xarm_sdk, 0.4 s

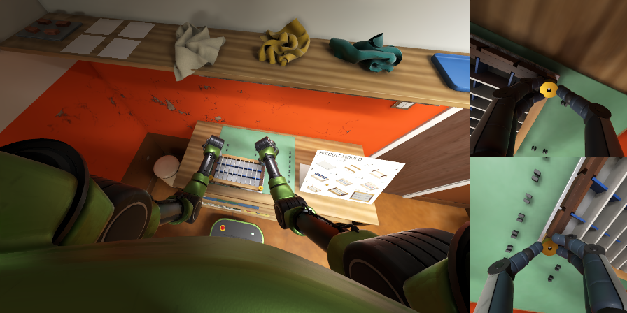R 553 -102 884, -5 8 -100, -52 85 9, 16, tips 0 -17 144, 12 14 146, -12 18 146. L 566 207 881, -1 -1 -100, 95 32 -1, 15, tips 0 19 145, 12 -15 147, -12 -11 146. Base. Camera 97 11 1789, 45 8 -89, 18 -98 0
right.set_servo_cartesian([552.7, -102.0, 884.2, 174.7, 0.0, -148.8])
right.set_gripper_position(106)
right.move_thumb(0.0, -17.0, 144.1)
right.move_index(11.5, 13.8, 145.7)
right.move_middle(-11.5, 17.9, 146.5)
left.set_servo_cartesian([566.0, 206.8, 881.2, -179.5, 0.3, 108.6])
left.set_gripper_position(104)
left.move_thumb(0.0, 19.5, 144.5)
left.move_index(11.5, -14.9, 147.0)
left.move_middle(-11.5, -11.3, 145.6)
base.move(0.0, 0.0, 0.0)

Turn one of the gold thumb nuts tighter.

right.set_servo_cartesian([554.3, -101.1, 886.3, 174.9, 0.0, -184.0])
right.set_gripper_position(5)
right.move_thumb(0.0, 5.5, 133.6)
right.move_index(11.5, -0.8, 139.3)
right.move_middle(-11.5, -3.8, 137.5)
left.set_servo_cartesian([566.1, 207.5, 881.5, -179.6, 0.3, 108.2])
left.set_gripper_position(3)
left.move_thumb(0.0, -2.2, 135.3)
left.move_index(11.5, 5.8, 137.7)
left.move_middle(-11.5, 9.4, 134.8)
